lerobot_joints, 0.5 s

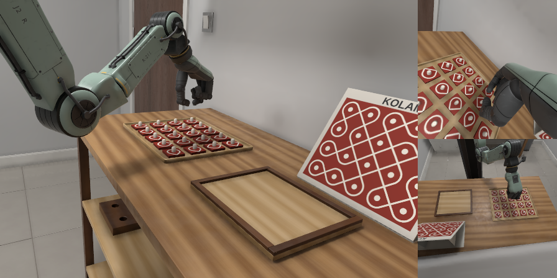R joints -13 20 107 -6 -92 8, 660 129 118, -1 0 -100, 100 4 -1, 6, tips 22 38 128, 24 74 131, 8 52 89, -14 48 80. Torso joints 583. Base. Camera 13 -619 340, 66 68 -31, 73 -68 7
{"j1.pos": -12.9, "j2.pos": 20.5, "j3.pos": 107.1, "j4.pos": -6.4, "j5.pos": -91.6, "j6.pos": 8.1, "grip.pos": 5, "thumb_x.pos": 22.3, "thumb_y.pos": 38.2, "thumb_z.pos": 128.3, "index_x.pos": 24.1, "index_y.pos": 74.1, "index_z.pos": 130.8, "middle_x.pos": 7.9, "middle_y.pos": 52.4, "middle_z.pos": 89.4, "ring_x.pos": -13.5, "ring_y.pos": 48.3, "ring_z.pos": 79.6, "t1.pos": 583.4, "forward.pos": 0.0, "left.pos": 0.0, "turn_left.pos": 0.0}

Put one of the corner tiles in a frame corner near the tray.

{"j1.pos": -19.3, "j2.pos": 15.1, "j3.pos": 100.9, "j4.pos": -11.1, "j5.pos": -80.9, "j6.pos": 17.1, "grip.pos": 5, "thumb_x.pos": 22.4, "thumb_y.pos": 38.3, "thumb_z.pos": 128.3, "index_x.pos": 23.9, "index_y.pos": 74.6, "index_z.pos": 130.0, "middle_x.pos": 7.9, "middle_y.pos": 52.4, "middle_z.pos": 89.3, "ring_x.pos": -13.5, "ring_y.pos": 48.3, "ring_z.pos": 80.0, "t1.pos": 583.5, "forward.pos": 0.0, "left.pos": 0.0, "turn_left.pos": 0.0}
